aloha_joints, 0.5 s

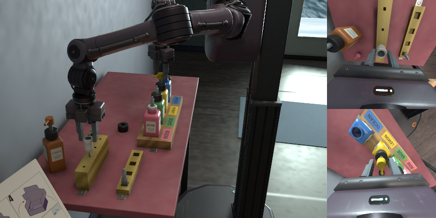R joints 109 18 -109 127 -69 7 151, 313 -31 197, 0 0 -100, -71 70 0, 44. L joints 107 55 -127 82 -68 13 21, 519 400 147, 0 0 -100, -100 9 0, 35. Torso joints 770. Base. Camera 227 1405 762, 5 -89 -45, -100 -6 1
[1.860, 0.964, -2.217, 1.427, -1.184, 0.219, 0.360, 0.32, 1.900, 0.318, -1.895, 2.213, -1.210, 0.123, 2.643, 0.40, 0.770, 0.000, 0.000, 0.000]

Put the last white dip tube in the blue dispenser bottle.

[1.906, 0.979, -2.203, 1.449, -1.238, 0.226, 0.356, 0.22, 1.943, 0.335, -1.849, 2.233, -1.240, 0.179, 2.639, 0.40, 0.770, 0.000, 0.000, 0.000]
